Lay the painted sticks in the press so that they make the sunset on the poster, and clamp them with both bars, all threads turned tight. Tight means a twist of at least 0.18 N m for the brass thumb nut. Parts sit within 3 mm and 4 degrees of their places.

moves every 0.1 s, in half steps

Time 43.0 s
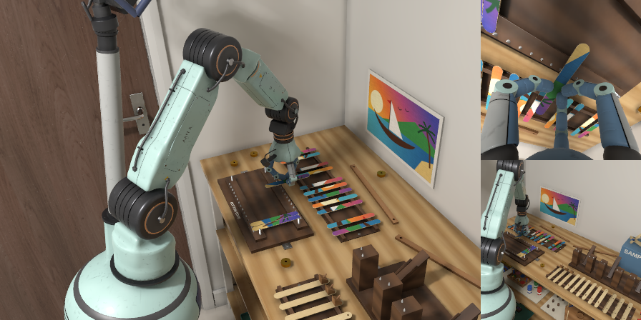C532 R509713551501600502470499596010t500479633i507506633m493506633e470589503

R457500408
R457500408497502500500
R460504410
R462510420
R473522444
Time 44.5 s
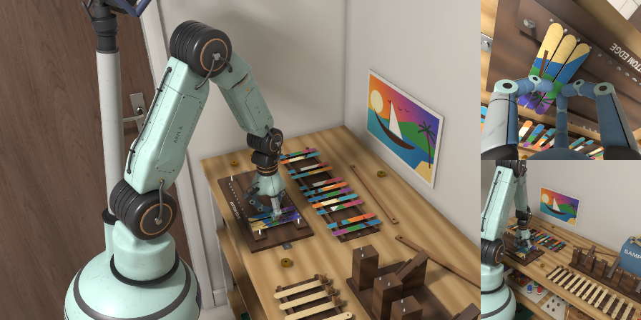C532 R496720523500600501470500596010t500479633i507506633m493506633e466582492

R500506497t500504498i500498498m500498498
R501504498t500501499i507502499m493502499
R500502500t500499500i512505500m488505500
Rt500498500i513505501m487506501
Rt500498500i510504501
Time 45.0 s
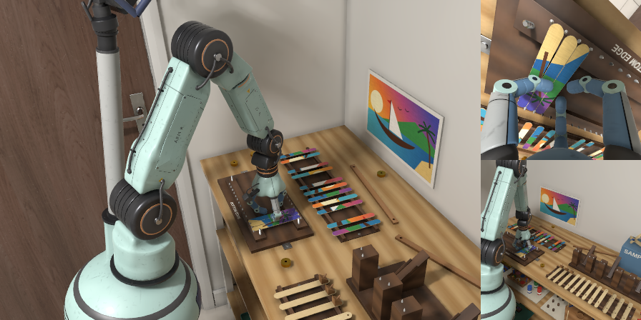C532 R496721523500600501470500596026t500478633i518510633m482510633e466582492

Ri504502500m496502500
R500498500
R502484501
R509468505
R531466515
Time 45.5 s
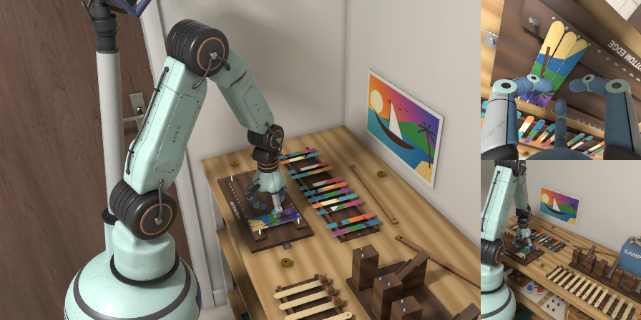C532 R498716524501600501470500595030t500477633i520511632m480512632e464581491

R558472527
R577486535
R585496539
R586500540
R586500540
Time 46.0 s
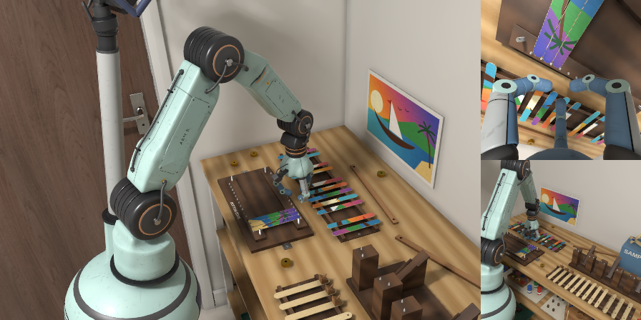C532 R519713533500600500470500595030t500477633i520511632m480512632e472587495

R588502541
R586502540
R580508538
R571516533
R545526521
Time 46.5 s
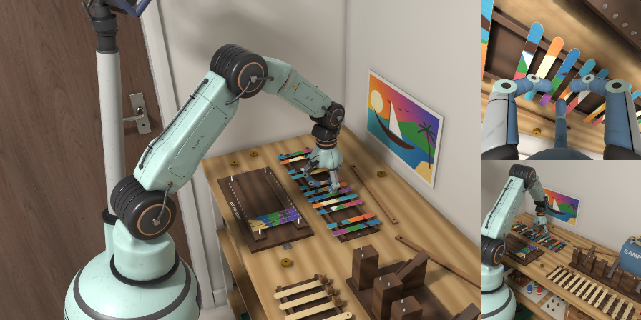C532 R541716543500600500470500595030t500477633i520511632m480512632e484600502

R519532508
R504522501
hold
hold
hold
hold
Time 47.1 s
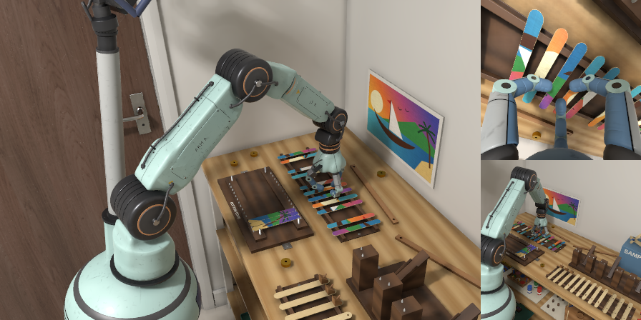C532 R542720544500600500470500596030t500477633i520511632m480512632e487603503

R499510502
R500520503
R502522501
R500516500
R500508500
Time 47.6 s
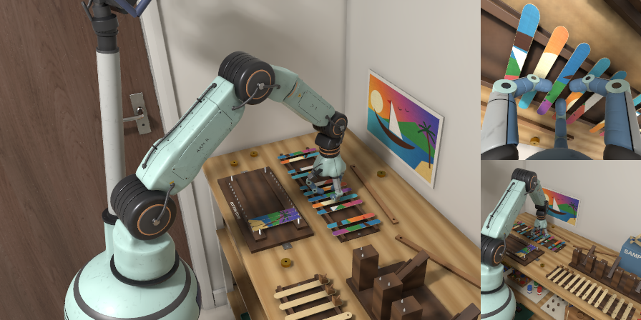C532 R542723544500600500470500596030t500477633i520511632m480512632e488606504

hold
hold
Rt500505500i496498500m504498500
hold
Rt500505500i496498500m504498500
Rt500499500i496497500m504497500
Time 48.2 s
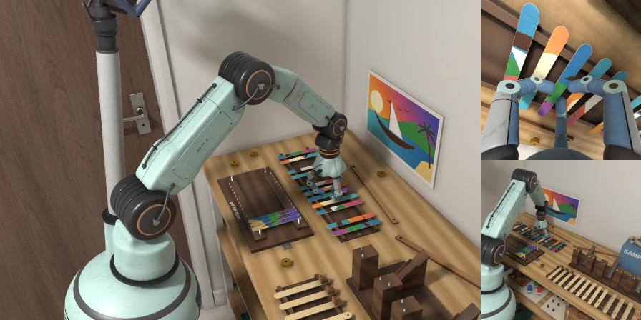C532 R542724544500600500470500596023t500481632i517510633m483510633e488606505

Rt500498500i496497500m504497500
Ri496497500m504497500
Ri496497500m504497500
Ri496497500m504497500
Ri496497500m504497500
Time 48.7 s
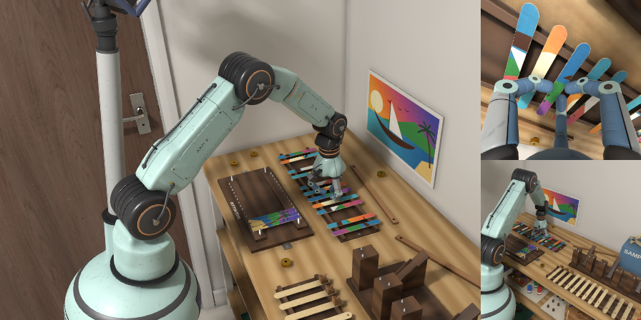C532 R542724544500600500470500596017t500479632i512508633m488508633e488606505

Ri495497499m505497499
Ri495497499m505497499
Ri495496499m504496499
Ri496496500m504496500
Ri496496500m504496500
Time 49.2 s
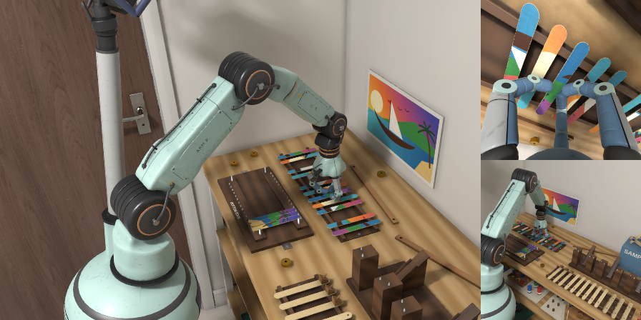C532 R542723544501600500470500596011t500478633i507506633m493506633e488606505

Rt500504499i499498498m501498498
Rt500506498i496496496m504497496
hold
Ri496496496
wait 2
R500488500
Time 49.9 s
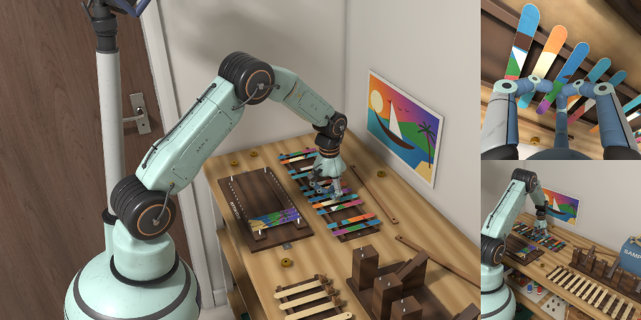C532 R542723544500600500470500596010t500478633i507506633m493506633e488606505

R496470499
R478454492
R454450483
R431464474
R414486469
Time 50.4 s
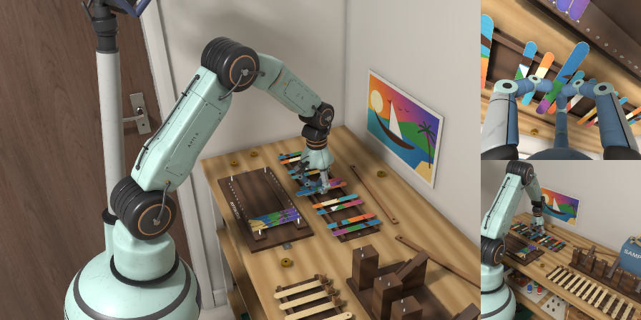C532 R530713540501600501470500596010t500478634i507505633m493505633e480595500

R409498466
R407500468
R406500467
R409500466499502502500
R413504467
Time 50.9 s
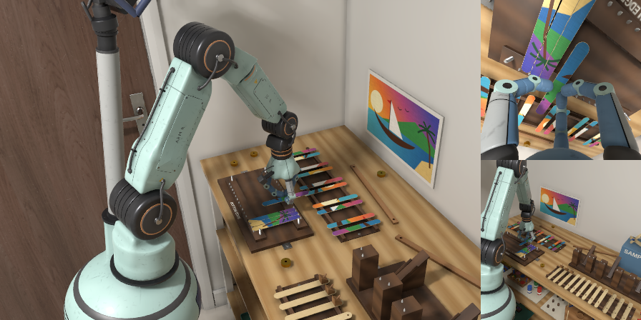C532 R505713531501600501471500596010t500478634i507505633m493505633e467583494

R420510471
R446522481
R474530491
R493522496
hold
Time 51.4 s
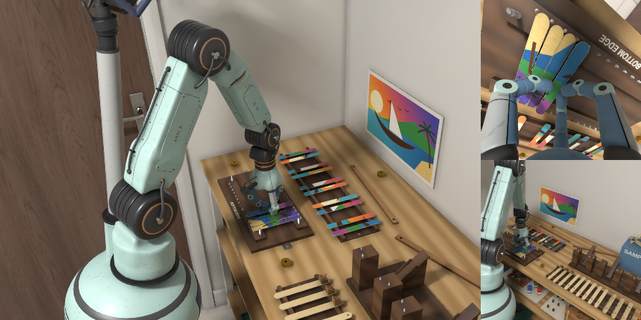C532 R495718527500600500471500596010t500478634i507505633m493505633e465582493

R500500500
hold
R500500500
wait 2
R500504500
R502510501
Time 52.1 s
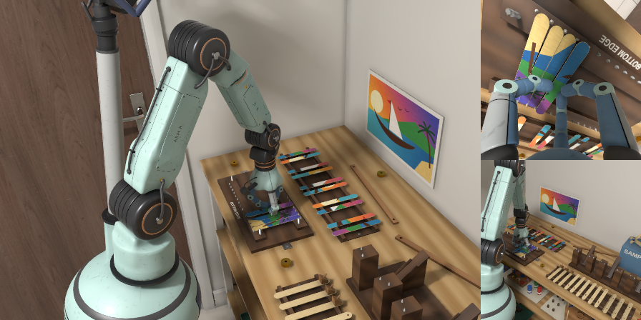C532 R495719527500600500471500596010t500478634i507505633m493505633e465582493

R502510501
R500508503t500505497
R499506502t500504498i500499498m500499498
R500504500t500501498i507503499m493503499
Rt500499499i512506500m488506500
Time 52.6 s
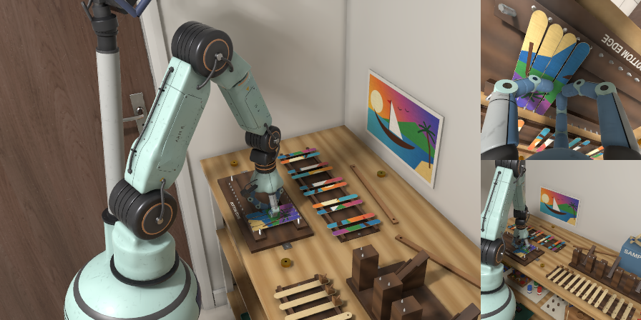C532 R495721527500600500471500596014t500479633i509507631m491507631e466583495

Ri513506501m487506501
hold
Ri504502500m496502500
R500498500i501500500
R501482498500502500500
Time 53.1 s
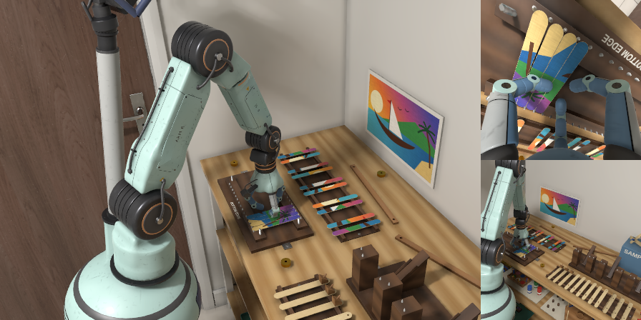C532 R495720527500600500471500596030t500477633i520512632m480512632e466583495

R507466498500510500500
R525464489500538500500
R544472481500566500500
R556486476500584500500
R560496474500590500500
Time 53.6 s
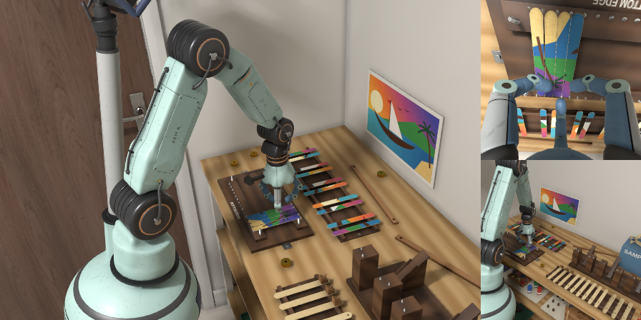C532 R505713523500600501524499597030t500477633i520511632m480512632e465581490

R560500474500592500500
R561502473500592500500
R560502474500590500500
R560500474498590499500
R560500474498592499500
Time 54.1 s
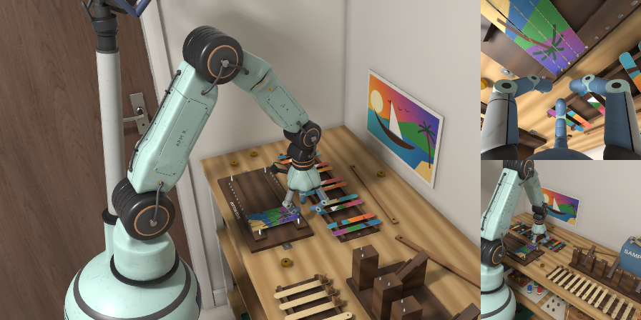C532 R522713516500600500590499544030t500477633i520511632m480512632e472584488

R560500474500592500500
R561500473500592500500
R561500473500592500500
R562500475498592499500
R560502474498592499500
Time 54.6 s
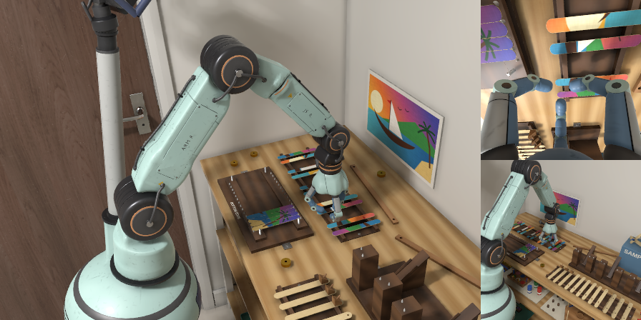C532 R538713508500600500592500460030t500477633i520511632m480512632e480589486

R560500474500592500500
R560500474500592500500
R557506474500588500500
R552514478498580499500
R535526485498554499500
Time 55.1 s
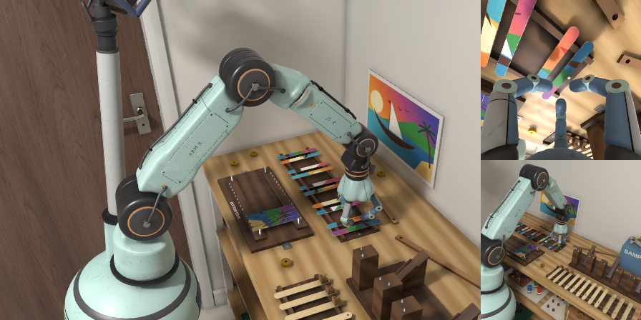C532 R553715502500600500535500406030t500477633i520511632m480512632e489596484

R516534493498526499500
R504524498
R500508500501500498500
hold
hold
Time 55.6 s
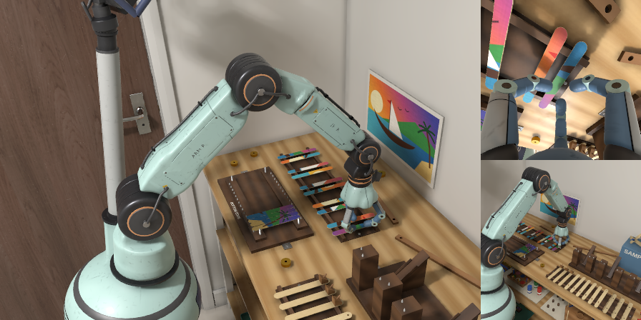C532 R554720501500600500529500404030t500477633i520511632m480512632e492600484

hold
R500510500
R500520500
R502522501
R502516501
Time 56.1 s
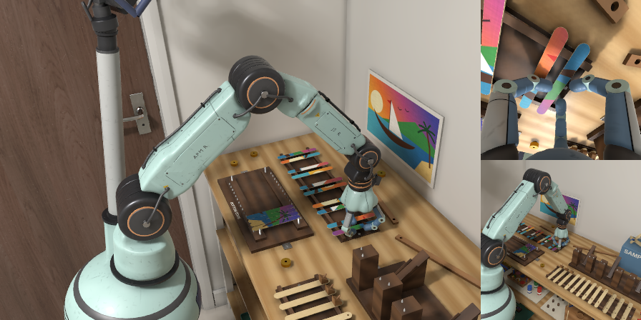C532 R555723501500600500529500404030t500477633i520511632m480512632e493601484

R500508500
hold
hold
Rt500504501i496498500m504498500
hold
Rt500504500i496498500m504498500
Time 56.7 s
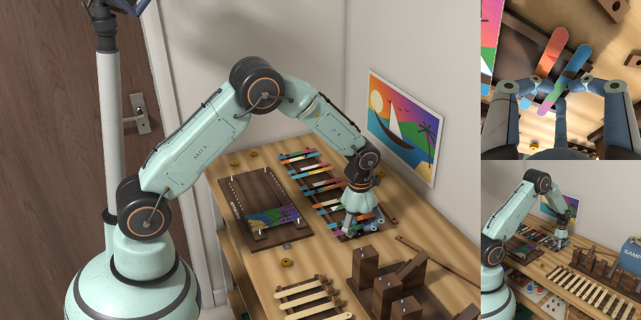C532 R555724501500600501529501404024t500481632i518510633m482511632e493602484

Rt500499500i496497500m504498500
Ri496497500m504497500
Ri496497500m504497500
Ri496497500m504497500
Ri496497500m504497500
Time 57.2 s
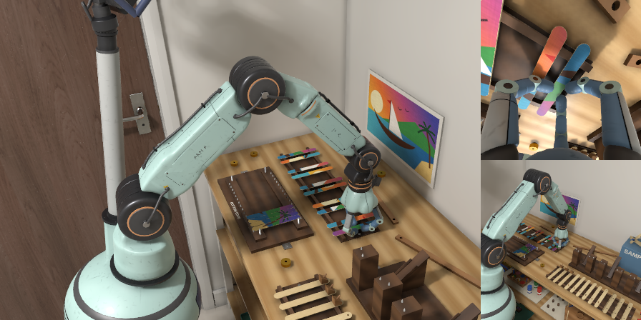C532 R555724501500600501529500404019t500479632i513508633m487508633e493602484

Ri495497499m504497500
Ri495496499m504497500
R499504502m504496499
Ri496496500m504496500
Ri496496500m504496500
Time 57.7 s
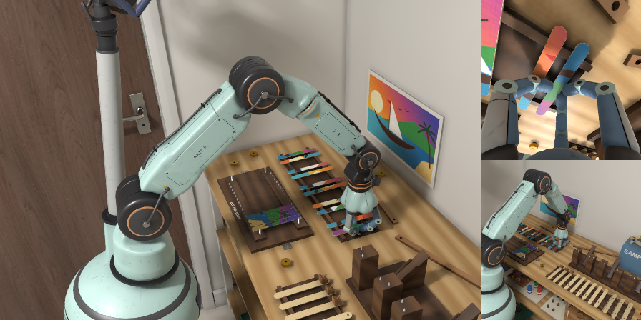C532 R555723501501600501529500404013t500478633i508506633m491507633e493602484

Ri496496500m504496500
Ri499498499m501498499
Rt500505498i497497496m503497496
Rt500506497i496496495m504496495
Rt500506498
Ri496496497
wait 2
R500486500
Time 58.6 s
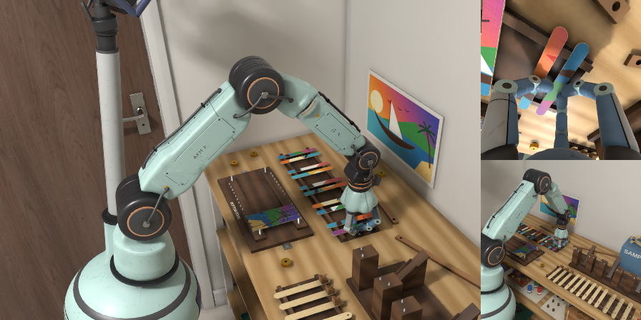C532 R555723501500600501529501404011t500479633i507506632m493506633e493602485

R497466500498496499500
R486442507498480499500
R471434513499460502500
R455456523499434502500
R442486530500412500500
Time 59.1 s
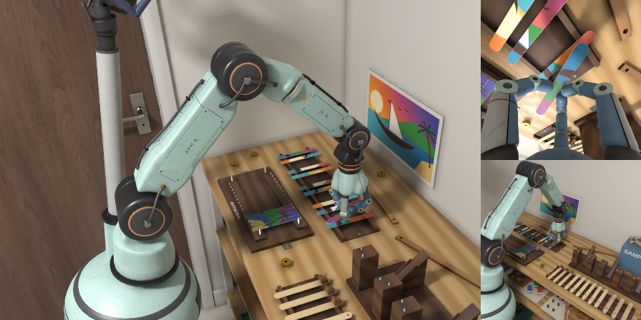C532 R547711505501600500563499423010t500479634i507506632m493506632e485593484

R435498532500402500500
R435498532500404500500
R435500532500404503500
R435500532499404502500
R435500532500404500500
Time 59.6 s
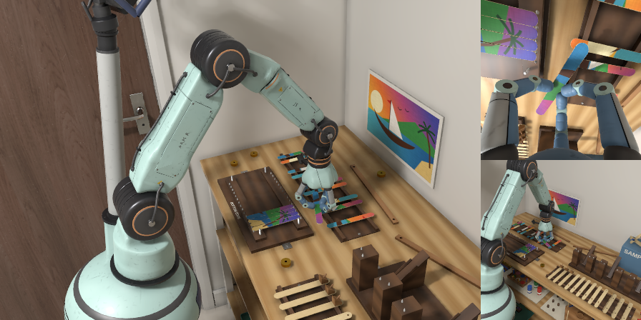C532 R529711514501600500600499504010t500479634i507506632m493506632e476586487

R435500532502404501500
R435500532500402503500
R435500532499402502500
R436500530500404500500
R435500532500402500500
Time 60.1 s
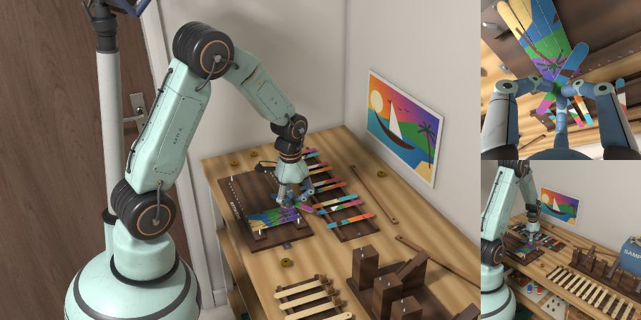C532 R511711523501600500556499583010t500479634i507505632m493506632e467582489

R435500532500402500500
R435500532500404503500
R437510529499408502500
R444522527500416500500
R465534518502446501500
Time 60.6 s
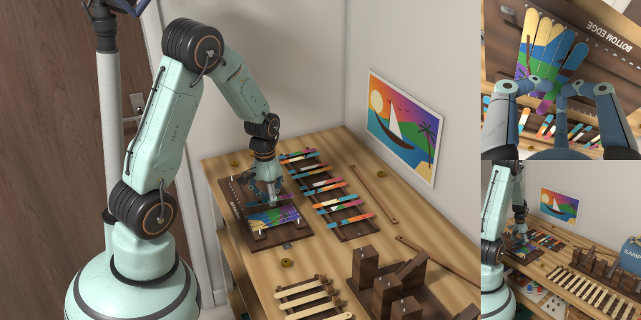C532 R495714531501600500476500597010t500479634i506505632m493506632e462580492

R485538506500478503500
R496526502
R500510500500500500500
hold
hold
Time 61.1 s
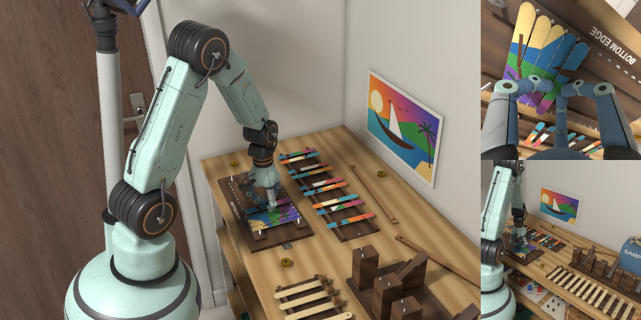C532 R494719531501600500471500596010t500479634i506505632m493506632e465583495

hold
R499504502
R499508502500502500500
R499508502
R500508500t500505497m504496497
R498506499t500504497i500498498m500498498
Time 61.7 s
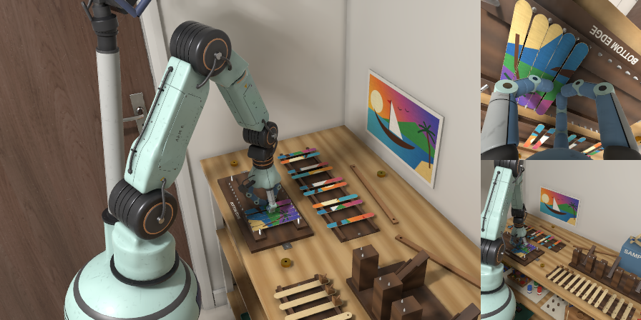C532 R494720532501600500472500596010t500479634i506505632m493506632e465583496

R498504499t500501499i508503500m493503500
Rt500499499i513506500m488505500
Rt500498499i513506501m487506501
Ri509504501
Rt500499500i504502500m497502500
